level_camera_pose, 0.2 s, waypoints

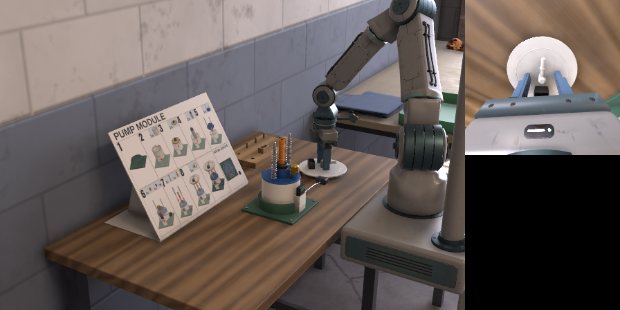R 277 774 1856, 1 100 0, 17 0 -99, 50. Base. Camera 808, 0 37 93, 100 1 0
R569694714501600500517500401050 B500500500

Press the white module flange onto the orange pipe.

R569694714500600500517500401050
